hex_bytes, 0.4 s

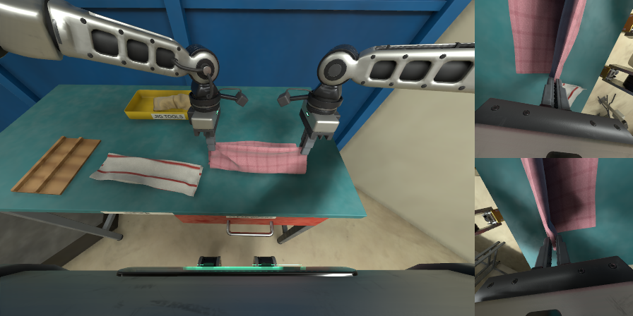R 189 350 279, 0 98 -18, 5 18 98, 10. L -74 355 293, 0 98 -18, -6 -18 -98, 3. Base. Head 0 55. Camera 1298, 0 82 57, 100 0 0

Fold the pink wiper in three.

812A108969D17F47CBF2E7E960B8926368157B1FFF800800800800800
